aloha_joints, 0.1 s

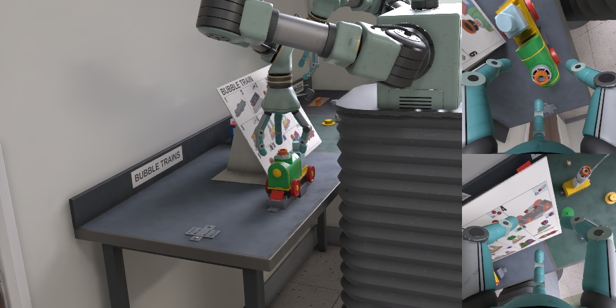R joints 108 63 -89 132 -137 113 -2, 453 -300 260, 45 -9 -89, -75 -57 -33, 73, tips 0 -45 147, 39 23 146, -38 23 146. L joints 114 34 -117 138 -110 80 -105, 336 141 141, 2 0 -100, -100 2 -2, 92, tips 0 54 147, 47 -27 146, -47 -28 146. Torso joints 342. Base. Camera -212 1474 566, 44 -85 -29, -90 -44 -7
[1.994, 0.600, -2.037, 2.413, -1.912, 1.391, -1.831, 0.65, 0.000, 0.054, 0.147, 0.047, -0.027, 0.146, -0.047, -0.028, 0.146, 1.889, 1.097, -1.552, 2.309, -2.385, 1.970, -0.039, 0.52, 0.000, -0.045, 0.147, 0.039, 0.023, 0.146, -0.038, 0.023, 0.146, 0.342, 0.000, 0.000, 0.000]

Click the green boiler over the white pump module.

[2.002, 0.608, -2.030, 2.408, -1.879, 1.397, -1.855, 0.65, 0.000, 0.054, 0.147, 0.047, -0.027, 0.146, -0.047, -0.027, 0.146, 1.888, 1.097, -1.552, 2.308, -2.385, 1.969, -0.040, 0.52, 0.000, -0.044, 0.147, 0.039, 0.022, 0.146, -0.039, 0.022, 0.146, 0.342, 0.000, 0.000, 0.000]
